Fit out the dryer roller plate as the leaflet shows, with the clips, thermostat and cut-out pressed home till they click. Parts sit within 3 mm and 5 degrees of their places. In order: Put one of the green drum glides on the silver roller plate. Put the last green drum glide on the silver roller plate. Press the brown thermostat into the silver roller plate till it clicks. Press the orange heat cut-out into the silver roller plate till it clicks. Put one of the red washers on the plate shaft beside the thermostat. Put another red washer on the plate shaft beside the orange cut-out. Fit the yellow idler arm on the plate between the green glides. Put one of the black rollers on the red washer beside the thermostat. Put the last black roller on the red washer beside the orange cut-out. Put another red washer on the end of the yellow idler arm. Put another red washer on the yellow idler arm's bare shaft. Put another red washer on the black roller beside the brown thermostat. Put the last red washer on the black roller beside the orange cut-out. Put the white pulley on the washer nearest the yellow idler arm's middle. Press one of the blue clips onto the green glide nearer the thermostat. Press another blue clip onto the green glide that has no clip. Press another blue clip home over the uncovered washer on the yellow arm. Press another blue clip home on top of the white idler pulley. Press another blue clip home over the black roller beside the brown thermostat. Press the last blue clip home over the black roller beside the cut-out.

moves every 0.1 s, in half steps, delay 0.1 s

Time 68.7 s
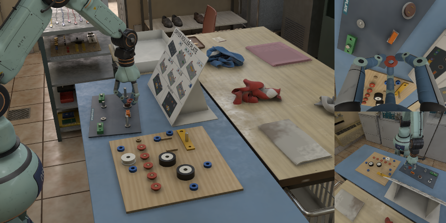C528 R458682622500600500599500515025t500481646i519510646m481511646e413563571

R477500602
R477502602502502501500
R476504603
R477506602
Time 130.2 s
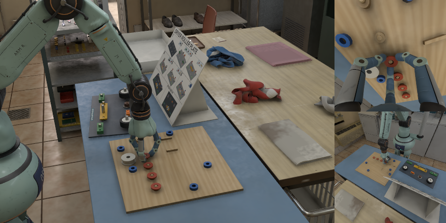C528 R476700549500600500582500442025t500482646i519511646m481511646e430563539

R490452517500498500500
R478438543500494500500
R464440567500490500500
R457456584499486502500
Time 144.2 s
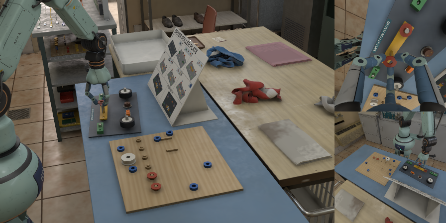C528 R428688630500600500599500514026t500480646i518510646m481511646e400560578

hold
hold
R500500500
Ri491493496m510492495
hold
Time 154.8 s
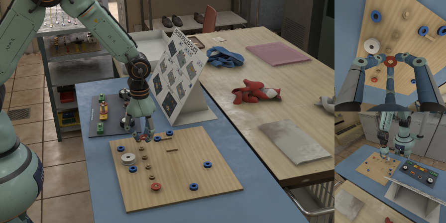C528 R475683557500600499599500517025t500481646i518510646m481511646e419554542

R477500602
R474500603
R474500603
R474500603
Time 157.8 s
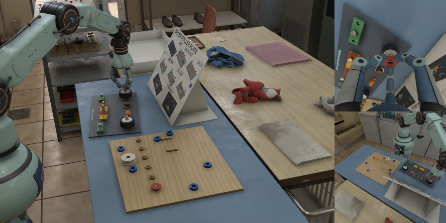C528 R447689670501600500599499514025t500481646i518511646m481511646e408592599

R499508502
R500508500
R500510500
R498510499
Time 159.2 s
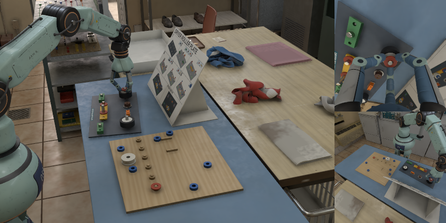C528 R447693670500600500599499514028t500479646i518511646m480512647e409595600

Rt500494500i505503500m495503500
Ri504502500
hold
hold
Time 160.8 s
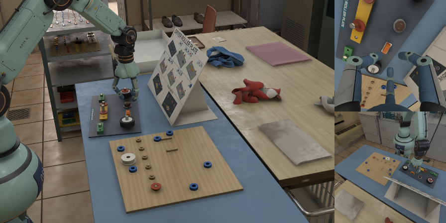C528 R459683624500600501599500515042t500471646i525515646m475514647e413564573

R524500397
R526500397
R526500397
R526500397
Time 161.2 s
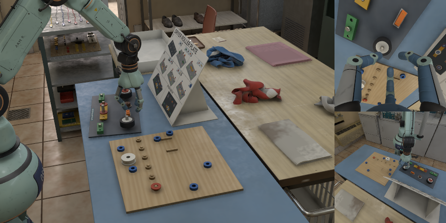C528 R463683603500600501599500515042t500471646i525515646m475514647e415560564

R526500397
R526500397
R526500397498498499500
R526500397
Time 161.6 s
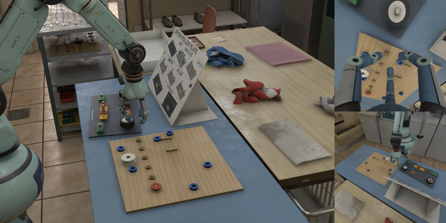C528 R469683580500600500599500516042t500471646i525515646m475514647e417556553

R524502397
R526500397
R526500397
R525500399
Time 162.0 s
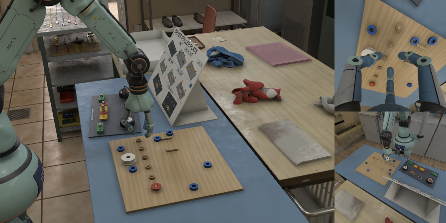C528 R475683557500600501599500516042t500471646i525515646m475514647e419554542

R526502397
R526504397
R526506397498498499500
R525510399
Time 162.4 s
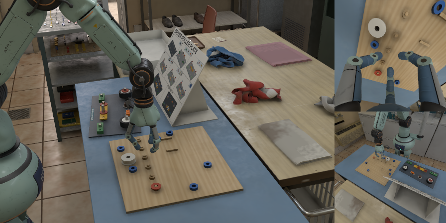C528 R481683532500600500599500517042t500471646i525515646m475514647e423555529

R524516401
R524524405
R521532422
R515538446
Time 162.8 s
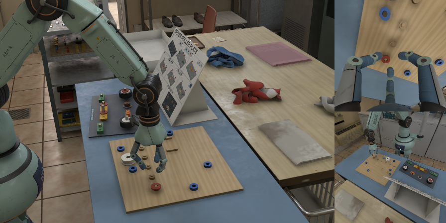C528 R486687513500600500599500517042t500471646i525515646m475514647e427558521

R508536470
R502526488
R502516497
R500510500
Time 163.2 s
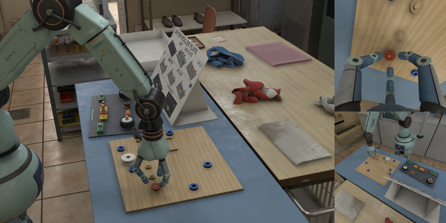C528 R487694507500600500599500517042t500471646i525515646m475514647e432564517

hold
R499502502
hold
hold
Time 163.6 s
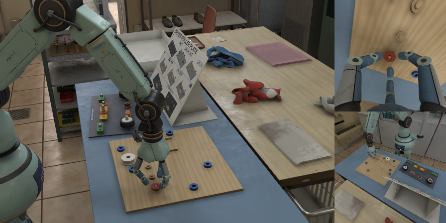C528 R487695507500600500599500517042t500471646i525515646m475514647e433564517

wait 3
R501504498
R501506498
R500506500
R500506500
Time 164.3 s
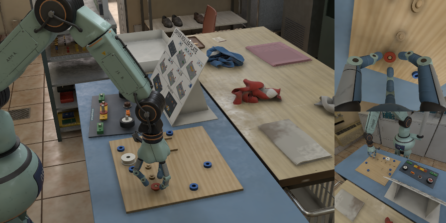C528 R487696507500600500599500517042t500471646i525515646m475514647e433565517

R498508499
R500510500
R500510500
R500508500
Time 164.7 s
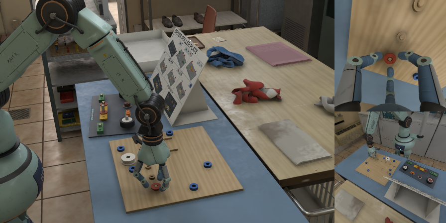C528 R487698507500600500599500517042t500471646i525515646m475514647e434566516

R500508500
R500508500
R500508500
R500506500
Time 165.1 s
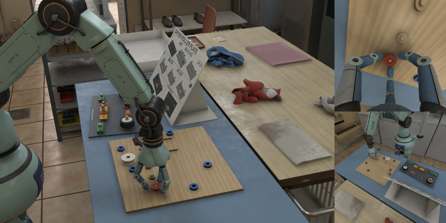C528 R487700507500600500599500517042t500471646i525515646m475514647e435567516

hold
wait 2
Rt500504500i496498500m504498500
hold
Rt500504500i497498500m504497500
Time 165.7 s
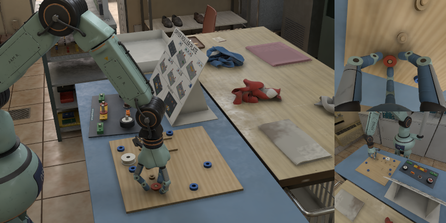C528 R487700507500600500599500517037t500474646i523514646m477513647e435567516

Rt500504500i496497500m504497500
Rt500504500m504497500
Rt500504500i496498500m504498500
Rt500505500i496498500m502499500
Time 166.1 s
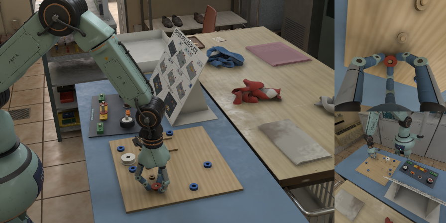C528 R487700507500600500599500517028t500478647i520511647m481511647e435567516

Rt500502499i497498499m504498498
Rt500505497i493496496m508495496
Rt500508496i489493494m512493494
R500492500i490494495
R499474502i491495496
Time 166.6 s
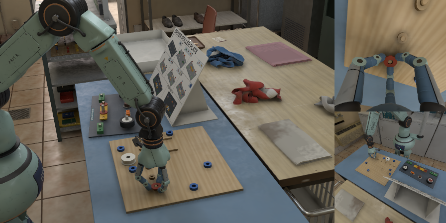C528 R487700507500600500599500517026t500479646i518510646m481510646e435567516

R496456516t500507497
R487440539i490496496
R479442562
R472456581500502500500
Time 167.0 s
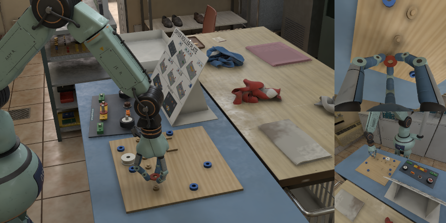C528 R486691511500600500599500517026t500479646i518510646m482510646e430561519

R470470593
R468480597
R468486597
R470492598501502503500
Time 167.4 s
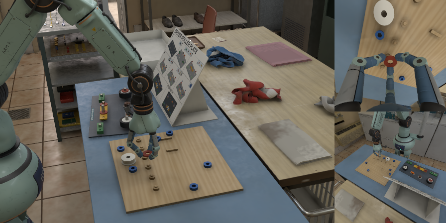C528 R479683533501600499599499516026t500480646i518510646m482510646e421553531

R468498597
R470500598
R469500600
R467500599
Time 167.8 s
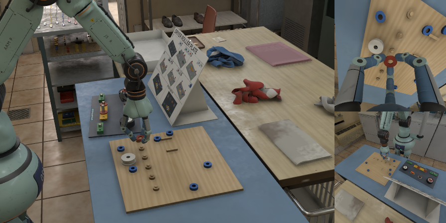C528 R473683553500600499599500515026t500480646i518510646m482510646e418553539

R467500599502502501500
R469500600
R470502598
R470504598
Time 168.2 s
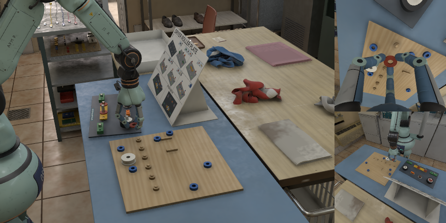C528 R465683575500600499599500514026t500480646i518510646m482510646e415553549

R468508597
R470510593
R474512577502502501500
R481514558
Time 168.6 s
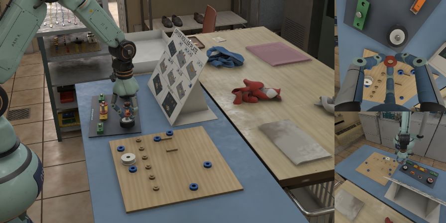C528 R459684596500600499599500514026t500480646i518510646m482510646e413556560

R489516540
R496516519
R499514506
R500510500
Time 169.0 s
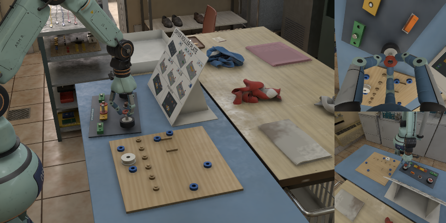C528 R456688605500600499599500513026t500480646i518510646m482510646e413559565

hold
hold
R500500500
hold
Ri490497496m511493495
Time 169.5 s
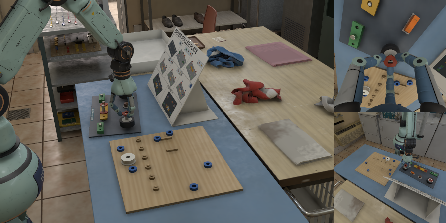C528 R456689605500600500599500513026t500480646i518510646m482510646e414560566

hold
hold
R500502500
R500504500
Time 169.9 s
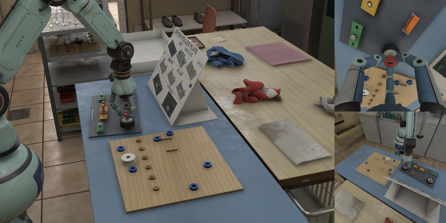C528 R456689606500600500599500513026t500480646i518511646m481510646e414560566

R500506500
R500506500
R500506500
R500508500
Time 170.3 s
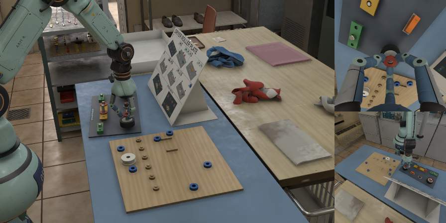C528 R456690606500600500599500513026t500480646i518511646m481510646e414561566

R500510500
R500510500
R500508500
R500508500i491495496m512494494
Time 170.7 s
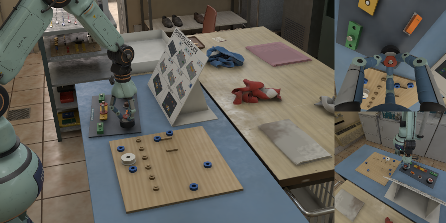C528 R456692606500600500599500513026t500480646i518511646m481510646e415562567

R500506500
hold
hold
Rt500504499i495498498m506497498
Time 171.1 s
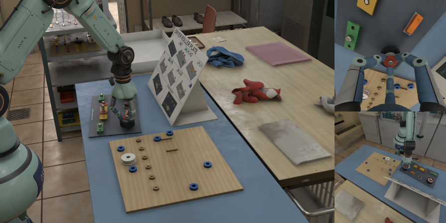C528 R456693606500600500599500513026t500479646i518510646m482510646e416562567

Rt500501500i499500500m500500501
Rt500498500i502501500m498501500
Rt500496500i503502500m496502500
Rt500496500i503502500
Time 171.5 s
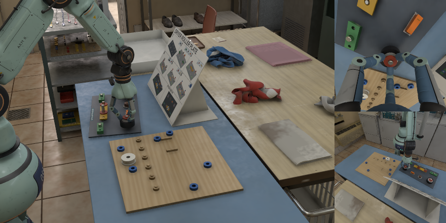C528 R456693606500600500599500513029t500478646i520511646m480511646e415562567

Rt500497500
Ri502501500
Ri502501500m497501500
R501492498i502501500
R502476492i501501500m497502501
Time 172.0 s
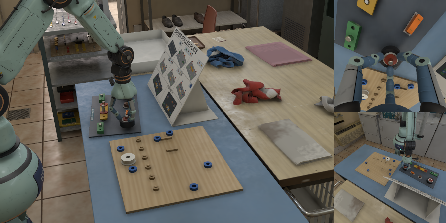C528 R456693605500600500599500513035t500474646i522513646m478512646e415562567

R502462471500498500500t500490500i508505500m491506500
R504460440501496498500t500489500i508505500m492506500
R509466415500492500500
R511478400500490500500i504502500
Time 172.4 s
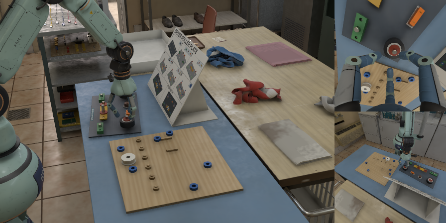C528 R456686599500600500599500515051t500466646i528517646m471516646e413557561

R511488396500488500500
R511494396498488499500
R512500394498488499500
R512506394497488501500
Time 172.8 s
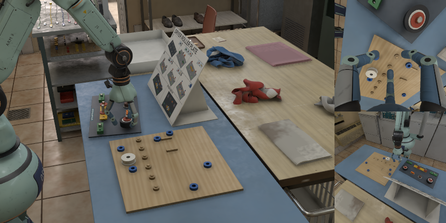C528 R459683573501600501597499525058t500463646i532519646m468518646e412550546

R510512398497488501500
R512520401498490499500
R510528418498494499500
R507534444498496499500
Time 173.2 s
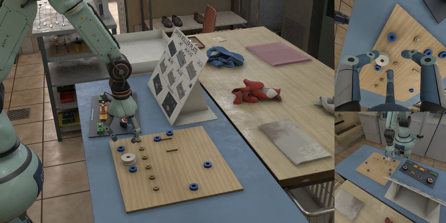C528 R461685553500600501595500532058t500463646i532519646m468518646e414550539

R503534467
R501526487
R502516497
R502510501
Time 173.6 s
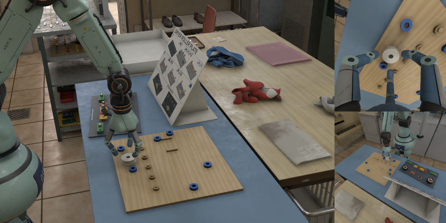C528 R462692544500600500594499534058t500463646i532519646m468518646e419553536

R500506500
hold
hold
hold
hold
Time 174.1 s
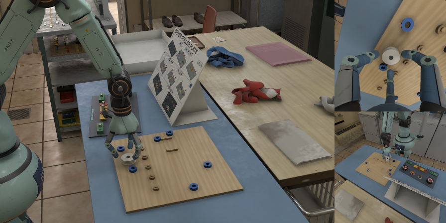C528 R462693544501600500594499534058t500463646i532519646m468518646e420554536

hold
R502502501
R503506502
R502510504
R502510501
R500508500
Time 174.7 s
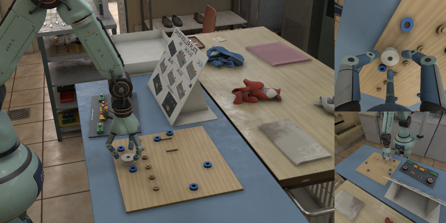C528 R462695545501600500594499534058t500463646i532519646m468518646e421555537

R500508500
R500508500
R500508500
R500508500
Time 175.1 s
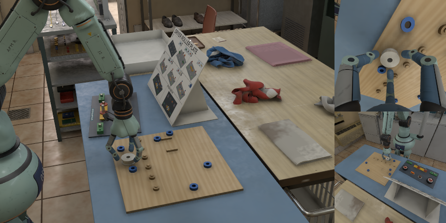C528 R462697545501600500594499534058t500463646i532519646m468518646e423556537

R500510500
hold
R500502500
hold
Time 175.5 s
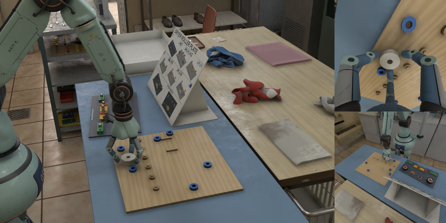C528 R462698545501600500594499534058t500463646i532519646m468518646e424557537

hold
Rt500504500i497498500m503498500
hold
Rt500504500m503498500
Rt500504501i497498501m503498501
Rt500504501i497498501m503498501
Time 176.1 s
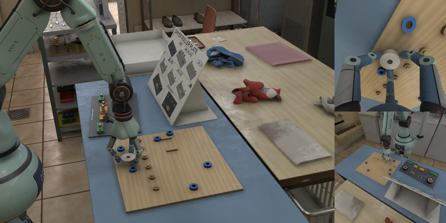C528 R462698545501600500594499534050t500468646i529517646m471517646e424557537

Rt500505500i496498500m504498500
Rt500506500i495497500m505497500
Rt500501500i495497500m501499500
Rt500505498i493496498m507496498
Rt500511495i487493494m514492494
